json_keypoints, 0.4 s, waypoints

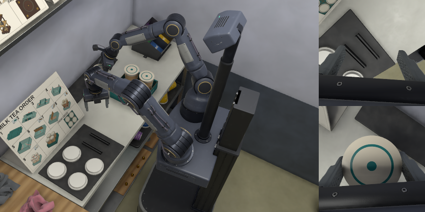R 607 -113 191, 36 22 -91, 53 -85 0, 86. L 506 116 197, 0 0 -100, -79 -61 0, 87. Base. Camera -65 1069 1564, 16 -61 -77, -93 -36 9
{"right": {"points": [563.2, -139.5, 299.4, 578.7, -68.0, 190.6, 634.7, -157.7, 191.0]}, "left": {"points": [506.3, 116.3, 316.8, 463.2, 83.7, 196.9, 548.5, 149.1, 196.6]}, "base": [0.0, 0.0, 0.000]}

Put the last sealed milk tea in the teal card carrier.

{"right": {"points": [457.5, -192.4, 299.2, 468.2, -122.8, 190.5, 527.3, -200.6, 190.3]}, "left": {"points": [506.1, 116.0, 316.7, 463.1, 83.5, 196.8, 548.4, 148.9, 196.6]}, "base": [-0.1, 0.0, 0.000]}
